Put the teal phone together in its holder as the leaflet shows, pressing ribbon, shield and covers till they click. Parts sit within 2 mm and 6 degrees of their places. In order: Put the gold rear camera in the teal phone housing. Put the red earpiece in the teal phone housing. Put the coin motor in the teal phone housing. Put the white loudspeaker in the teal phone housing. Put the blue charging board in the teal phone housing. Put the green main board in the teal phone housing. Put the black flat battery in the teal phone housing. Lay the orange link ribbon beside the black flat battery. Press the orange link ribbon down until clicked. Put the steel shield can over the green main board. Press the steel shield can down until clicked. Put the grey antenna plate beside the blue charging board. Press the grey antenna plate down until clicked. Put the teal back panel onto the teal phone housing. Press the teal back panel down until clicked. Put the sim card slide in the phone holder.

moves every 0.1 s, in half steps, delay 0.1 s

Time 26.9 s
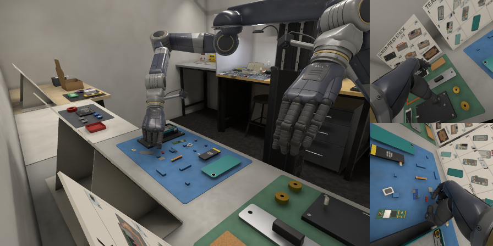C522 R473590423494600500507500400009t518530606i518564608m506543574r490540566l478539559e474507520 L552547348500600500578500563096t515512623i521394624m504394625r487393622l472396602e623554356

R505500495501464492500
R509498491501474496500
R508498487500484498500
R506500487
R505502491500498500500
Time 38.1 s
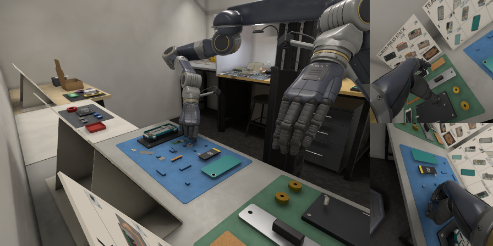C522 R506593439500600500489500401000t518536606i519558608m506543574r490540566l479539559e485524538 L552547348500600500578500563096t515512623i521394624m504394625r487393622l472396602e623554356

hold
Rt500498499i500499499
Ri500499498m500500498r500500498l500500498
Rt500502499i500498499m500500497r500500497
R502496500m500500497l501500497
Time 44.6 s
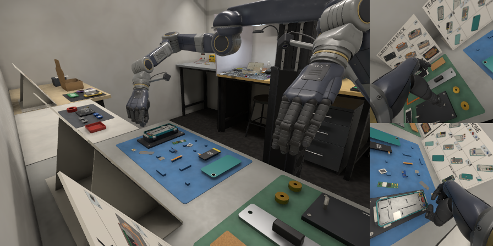C522 R457578445500600500489500401006t517532606i518562608m507544574r490540566l478539560e485506541 L552546348500600500578500563096t515512623i521394624m504394625r487393622l472396602e623554356

Rt541530495i501553507m497526544r498509535l500500516
Rt543546482i505569493m497578545r494551554l493522540
Rt523553470i507559480m499606510r493595532l483565536
Rt500545470i509531481r494595497l479577512
Rt490528480i506512489r498559477l487560487
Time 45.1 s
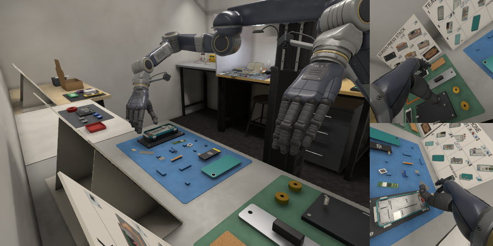C522 R457578445500600500489500401032t568575594i521631608m503613626r485586621l473560600e485506541 L552546348500600500578500563096t515512623i521394624m504394625r487393622l472396602e623554356

Rt492511492i502500500m501507493r500516489l496525486
Rt497495504i494478519m499480513r500496504l500506495
Rt494478512i490445530m499432519r502456521l502484510
Rt484464513i492418523m501401488r505413502l511441511
Rt471455503i497428508m502419459r507411465l517423482
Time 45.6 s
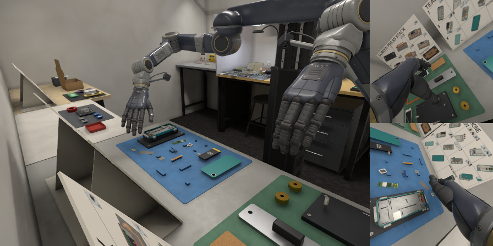C522 R457578445500600500489500401021t557599578i522631609m504639614r483638605l459619589e485506541 L552546348500600500578500563096t515512623i521394624m504394625r487393622l472396602e623554356

Rt471462496i501455497m503459452r506443449l514441461
Rt480477494i501484497l510476462
Rt491492495l504497482
Rt496497496r500500494
R504500501502508500500i500498499l500500498
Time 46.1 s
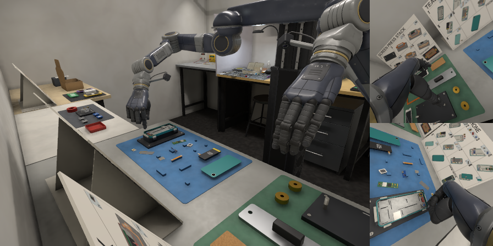C522 R457578445500600500489500401000t523546583i517550625m506543575r490540570l478538562e485506542 L552546348500600500578500563096t515512623i521394624m504394625r487393622l472396602e623554356

R507500503502522500500e500464498
R510498502500532500500t499499500
R513498504500536500500i500499500
R513500504500536500500i500500501e496436476
R513502504500536500500e497454480
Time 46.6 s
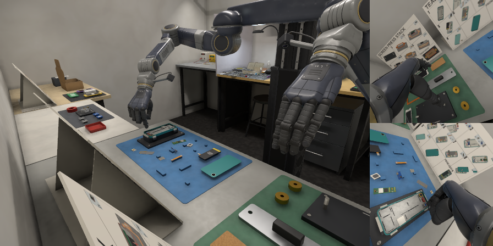C522 R459578446500600501471501404000t522544580i517548624m506543575r490540566l478538560e485497540 L552546348500600500578500563096t515512623i521394624m504394625r487393622l472396602e623554356

R512504502498536500500e497500496
R508506503498536500500e497538507
R504508501500538500500
R502510502500538500500
R500508500500534500500
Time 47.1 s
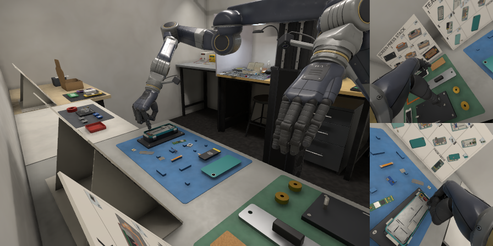C522 R461579447500600500438500421000t521544581i517547624m506543575r490540566l478538560e485497540 L552546348500600500578500563096t515512623i521394624m504394625r487393622l472396602e623554356

R500506500500530502500
R502504500500522502500
R502502500
hold
hold
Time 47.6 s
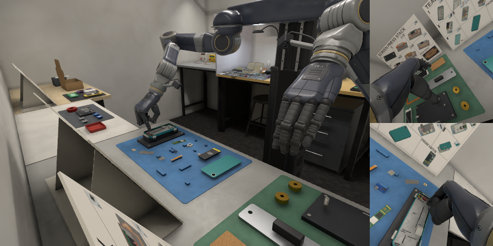C522 R461581446500600500422500438000t521544581i517547624m506543575r490540566l478538560e483506539 L552547348500600500578500563096t515512623i521394624m504394625r487393622l472396602e623554356

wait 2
R502500502
R502504502
R502504502
R502502502
R500502502
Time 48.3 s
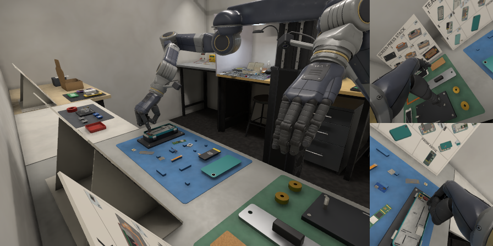C522 R461582447500600500422500437000t521544581i517547624m506543575r490540566l478538560e483507539 L552546348500600500578500563096t515512623i521394624m504394625r487393622l472396602e623554356

R498500500
R496498501
R498498500
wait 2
R500496500
R500494500e497490494
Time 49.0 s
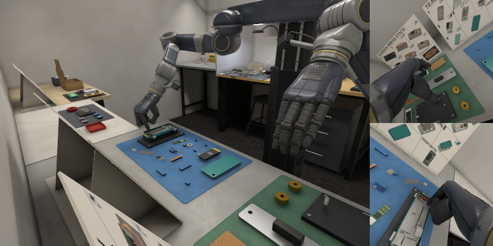C522 R460582447500600500422500437000t521544581i517547624m506543575r490540566l478538560e483507539 L552547348500600500578500563096t515512623i521394624m504394625r487393622l472396602e623554356

R502490502
R502486502
R502478502
R502472502
R502472502
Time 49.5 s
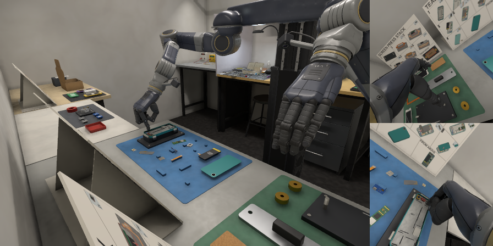C522 R460579446500600500422500437000t521544581i517547624m506543575r490540566l478538560e483504539 L552546348500600500578500563096t515512623i521394624m504394625r487393622l472396602e623554356

R500474500
R502482500
R502490500
R500496502
hold
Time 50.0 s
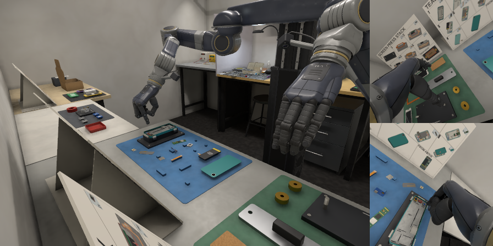C522 R460574446500600500422500437000t521544581i517547624m506543575r490540566l478538560e484500539 L552547348500600500578500563096t515512623i521394624m504394625r487393622l472396602e623554356

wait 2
Rt499500502i499504501
Rt499499514i498518504
Rt497484537i497539504
Rt495456541i498550500l501500499
Rt495446527i500543496
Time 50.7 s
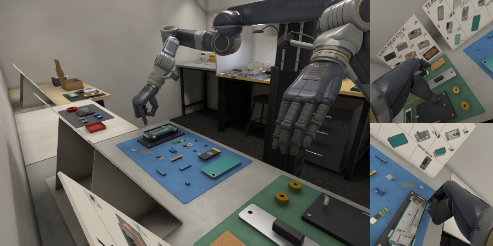C522 R460574447500600500422500437000t520543596i516563628m506543575r490540566l478538560e484500539 L552547348500600500578500563096t515512623i521394624m504394625r487393622l472396602e623554356

Rt497461508
Rt499480498
hold
hold
hold
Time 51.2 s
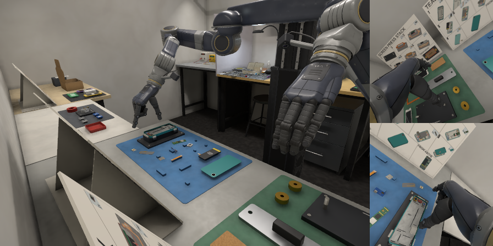C522 R460574447500600500422500437070t515488623i516604624m506543575r490540566l478538559e484500539 L552546348500600500578500563096t515512623i521394624m504394625r487393622l472396602e623554356

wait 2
R518498495500496500500t500506502i500498501e497494494
R533498489500490500500t500515501i500489501e495492493
R542498484500486500500t500516500i499488501
R546498483500484500500t500511498i499488496
R554500480500482500500t500507493i500489489
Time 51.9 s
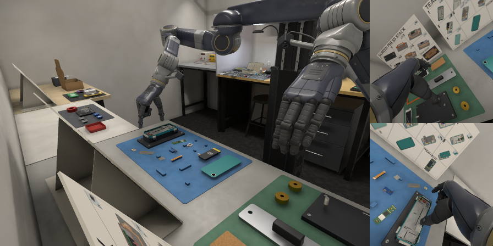C522 R464573445500600500425500434057t515498625i515596626m506543575r490540566l478538559e483499538 L552546348500600500578500563096t515512623i521394624m504394625r487393622l472396602e623554356

R559500477500480500500t501510487i501488483
R563498477500478500500t501510485i502489486e487502482
R563498477500478500500t501511488i501490492e485498480
R563500477500478500500t501512494i501490498e484502472
R563502477500478500500i500495500e482508472
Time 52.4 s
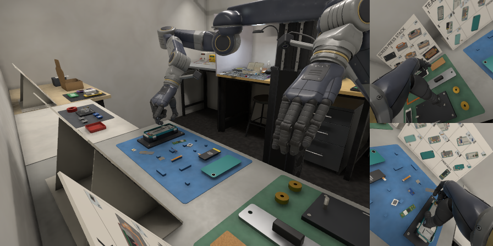C522 R480573439500600500439500421030t516515610i516577608m506543575r490540566l478538559e480500534 L552547348500600500578500563096t515512623i521394624m504394625r487393622l472396602e623554356

R562510479500478498500t500503499i500495500e483516470
R558522479500478498500e483528468
R546538483500478500500t500499500i500498500e485538470
R533548489498480500500t500502500i500499500e489536479
R518548495498484500500t500503500e497530492
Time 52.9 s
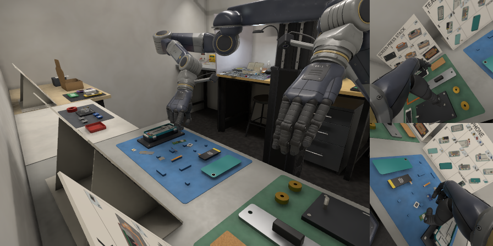C522 R497579432500600501459501409017t517523606i517568608m506543575r490540566l478538559e476506525 L552547348500600500578500563096t515512623i521394624m504394625r487393622l472396602e623554356

R508540499500486500500t500501499i500497499m500500499e499526496
R504528501t500505498i501493497m500500497r500500497l501501498e500520502
R500520502t500501500i500498500m500501500r500500499l500501500e500512498
R500512502i500502501e500510502
R502508500r500500501
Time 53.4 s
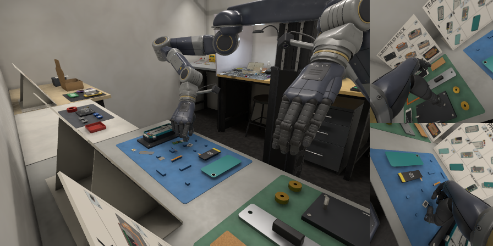C522 R499589431500600500468500405011t517528605i518563606m506543573r490540565l479539558e476512524 L552546348500600500578500563096t515512623i521394624m504394625r487393622l472396602e623554356

R500504500m500500501r500500501
R500504502
hold
hold
hold
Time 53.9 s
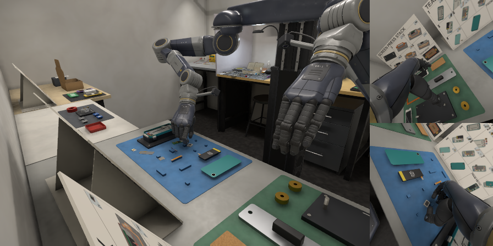C522 R499590431500600500468500405014t517526606i518567608m506544575r490540566l478539559e476514524 L552547348500600500578500563096t515512623i521394624m504394625r487393622l472396602e623554356

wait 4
R502514500500498500500
R502526500500496500500
R502524500
R500514500
R500506502
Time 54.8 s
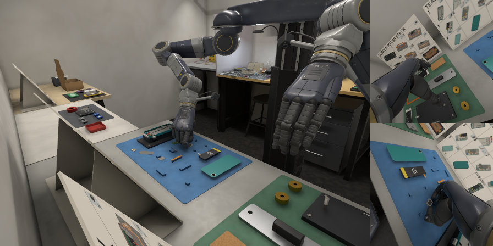C522 R499595431500600500470500405014t517526606i518567608m506544575r490540566l478539559e476517524 L552547348500600500578500563096t515512623i521394624m504394625r487393622l472396602e623554356

R502502502
hold
hold
Rt501504500i500496500
Ri500495500
Rt501504500
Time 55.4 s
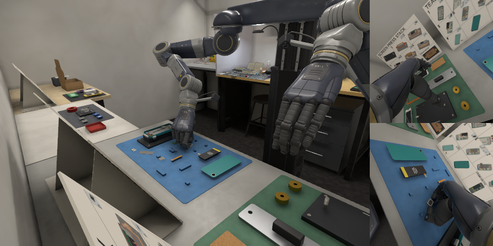C522 R499595431500600500469500405013t517527606i518566608m506544575r490540566l478539559e476518524 L552547348500600500578500563096t515512623i521394624m504394625r487393622l472396602e623554356

Rt500503500i500495500
Ri501495500
Rt500501500i500497500
Rt500500499i500498498m500500499r500500499
Rm500500497r500500497l501500498
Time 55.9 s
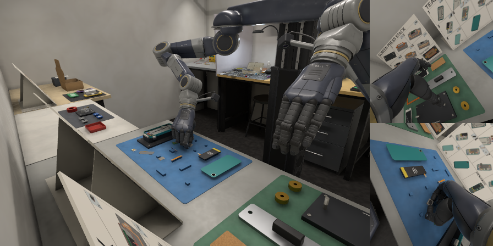C522 R499595431500600500469500405007t517531607i518561609m506543574r490540566l478539559e476518524 L552547348500600500578500563096t515512623i521394624m504394625r487393622l472396602e623554356

Rt501503499i501497499
Rm500500497r500500497l501500497
Rm500500497r500501498
Rr500501498l500501498
Ri500497499m500500498
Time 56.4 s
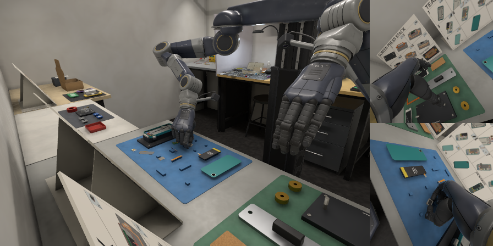C522 R499595431500600500469500405006t518531607i519561608m506544570r490540562l479539556e476518524 L552546348500600500578500563096t515512623i521394624m504394625r487393622l472396602e623554356

hold
hold
hold
hold
R500494502
R502486502
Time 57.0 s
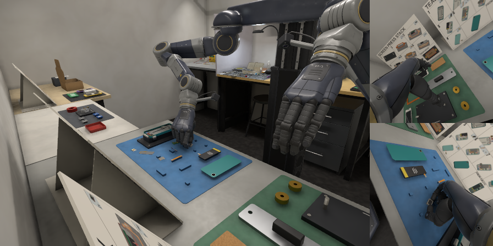C522 R499595431500600500469500405006t518531607i518561608m506544568r490541561l479540555e476518524 L552547348500600500578500563096t515512623i521394624m504394625r487393622l472396602e623554356

R502480500
R502480500
hold
R500496502
hold
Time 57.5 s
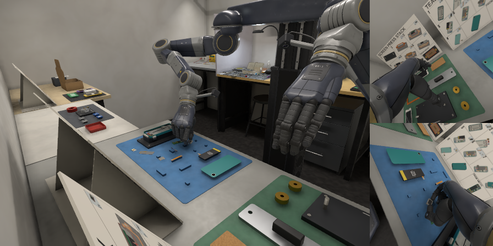C522 R499591431500600500469500405006t518531607i518561608m506544568r490541561l479540555e476515524 L552547348500600500578500563096t515512623i521394624m504394625r487393622l472396602e623554356

hold
R497474507498508500500e501480504
R490452518498518500500e507470517
R479454537500528500500
R468468555500534500500
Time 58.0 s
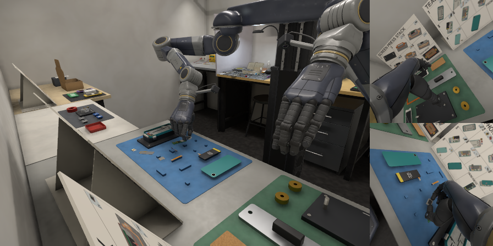C522 R498588432500600500465500406006t518531607i518561608m506544568r490541561l479540555e476511526 L552547348500600500578500563096t515512623i521394624m504394625r487393622l472396602e623554356

R461484564500536500500
R457496567502536500500e539494561
R459502565502536500500e540498553
R462504558500534500500e540500551
R474506542500520500500
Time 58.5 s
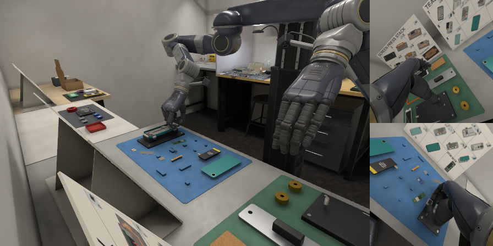C522 R487582449500600500434500424006t518531607i518561608m506544568r490541561l479540555e487509543 L552547348500600500578500563096t515512623i521394624m504394625r487393622l472396602e623554356

R486508528500508502500
R494508515
R499508504
R500504500502500500500
hold
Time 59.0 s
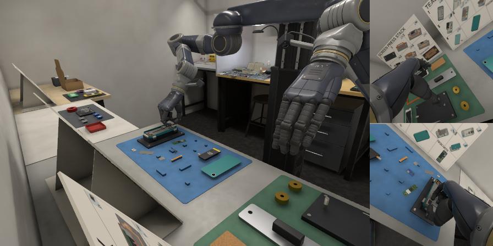C522 R483584456500600499427499431006t518531607i518561608m506544568r490541561l479540555e492510550 L552546348500600500578500563096t515512623i521394624m504394625r487393622l472396602e623554356

R500498502
hold
hold
hold
hold
R502502500
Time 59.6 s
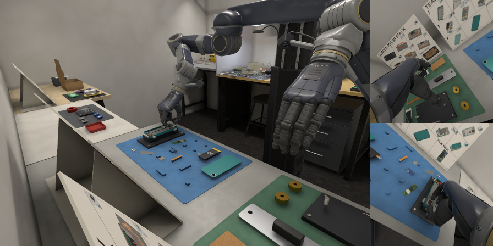C522 R483584456500600500427500431006t518531607i518561608m506544568r490541561l479540555e492510549 L552546348500600500578500563096t515512623i521394624m504394625r487393622l472396602e623554356

R502506500
R500506500
R500504502
R502502502
hold
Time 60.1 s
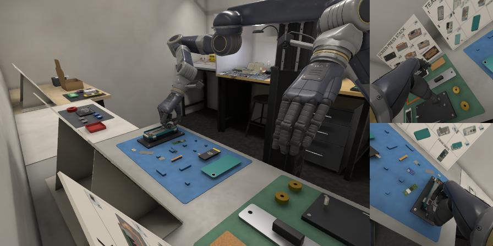C522 R483586456500600500427500431006t518531607i518561608m506544568r490541561l479540555e492511549 L552547348500600500578500563096t515512623i521394624m504394625r487393622l472396602e623554356

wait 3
Rt500501499i500499500
Rt500499500i500499500
Rt500498500i500502500
Rt500496501i500503500
Rt500497500i500506500m500500502r500500501l500500501
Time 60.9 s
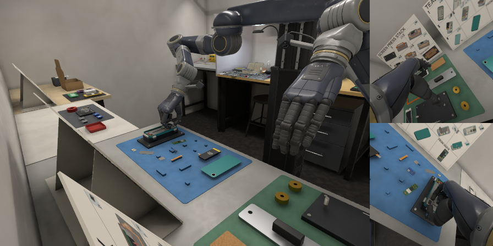C522 R483586456500600500427500431007t518530607i518561608m506544568r490541561l479540555e492511549 L552546348500600500578500563096t515512623i521394624m504394625r487393622l472396602e623554356

Rm500500504r500500502l500500502
Ri499502499m500500504
Rm500500503r500500502l500500502
R502492500m500500502r500500502
R502482500
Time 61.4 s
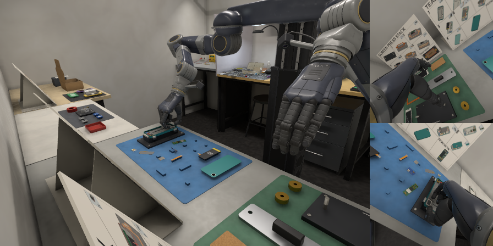C522 R483586456500600500427500431012t518528607i517566608m506543572r490541563l478540557e492511549 L552547348500600500578500563096t515512623i521394624m504394625r487393622l472396602e623554356

R502470502t499501500m500500501r500500502l500499501
R502460502r500499501
R502466502r500499501e500462500
Rl501500501
R502496500l501500501
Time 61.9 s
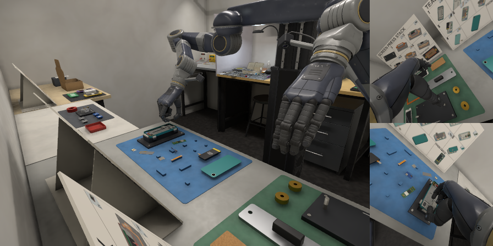C522 R483578456500600500427500431011t517528607i517566608m506543574r490540566l478539559e492504549 L552546348500600500578500563096t515512623i521394624m504394625r487393622l472396602e623554356

hold
hold
R502500475498504500500t500496500i500503500
R506500447498508500500
R509500424500512500500e427540404
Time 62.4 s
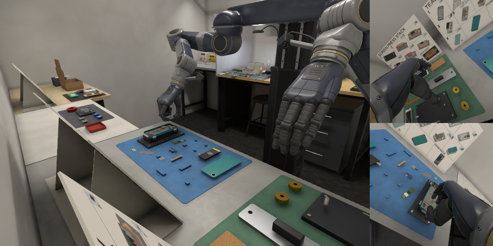C522 R483578455500600500427500432011t517528607i517566608m506543574r490540566l479539560e490505547 L552546348500600500578500563096t515512623i521394624m504394625r487393622l472396602e623554356

R509500412502514500500t500499500e426536380
R512504403500514502500e438542366
R513516407500516502500e454544369
R512536430500514500500e477544396
R507552454500512500500e492544432
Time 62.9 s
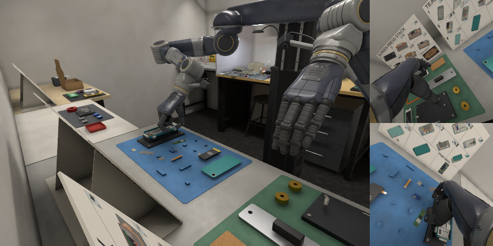C522 R485579432500600500419500441016t517525607i517569608m506543574r490540566l479539560e473516516 L552547348500600500578500563096t515512623i521394624m504394625r487393622l472396602e623554356

R503546479
R501530496
R502516502498500500500
R500508502
hold
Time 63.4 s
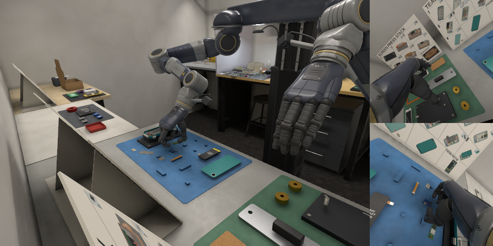C522 R486590423500600500415500447016t517525607i517569608m506543574r490540566l479539560e473524506 L552547348500600500578500563096t515512623i521394624m504394625r487393622l472396602e623554356

hold
R502500502
hold
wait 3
R502508502500504500500
R502518502500508500500
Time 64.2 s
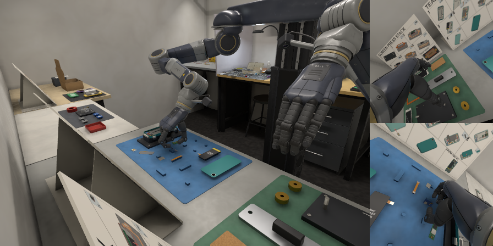C522 R486590423500600500415500447016t517525607i517569608m506543574r490540566l479539560e473525506 L552547348500600500578500563096t515512623i521394624m504394625r487393622l472396602e623554356

R502518502
R502512502500504500500
R505504503
R507500505
R509500505
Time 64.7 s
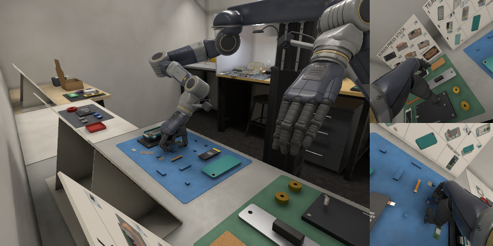C522 R487594423500600500413500451016t517525607i517570608m506543574r490540566l479539560e473528505 L552547348500600500578500563096t515512623i521394624m504394625r487393622l472396602e623554356

R509502507i500498500
R509502507e497494496
R509500507i500498500e499496494
R509500505
R507500505
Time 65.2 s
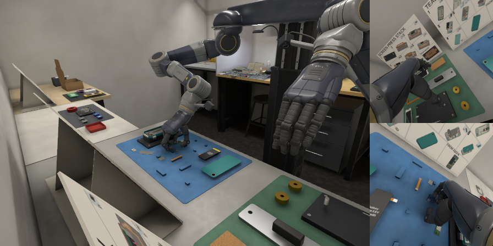C522 R488594424500600500413500451016t517525607i517569608m506543574r490540566l479539560e473528505 L552547348500600500578500563096t515512623i521394624m504394625r487393622l472396602e623554356

R507500505i500499500
R507500505
hold
R498498500
R496496499
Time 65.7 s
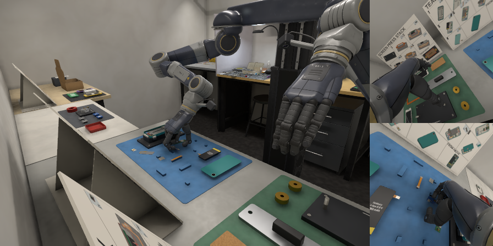C522 R490594425500600500413500451016t517525607i517568607m506543574r490540566l479539560e473528505 L552547348500600500578500563096t515512623i521394624m504394625r487393622l472396602e623554356

R496494499
R498488500i500501500
R500482500
R500482502
R500486502
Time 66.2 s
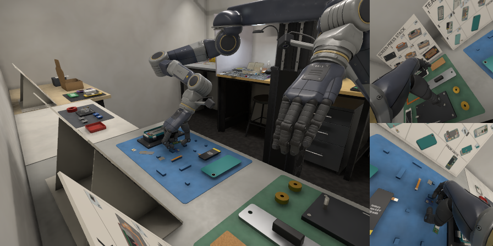C522 R489592424500600500413500451016t517525607i517569608m506543574r490540566l479539560e473527505 L552547348500600500578500563096t515512623i521394624m504394625r487393622l472396602e623554356

hold
hold
hold
R502498502
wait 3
Re505516505
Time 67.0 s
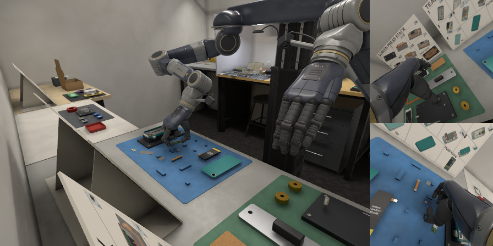C522 R489590425500600500413500451016t517525607i517569608m506543574r490540566l479539560e473526505 L552547348500600500578500563096t515512623i521394624m504394625r487393622l472396602e623554356

Re518550513
Re530574522
Re537580521
Re543580516
R500500500e550580511
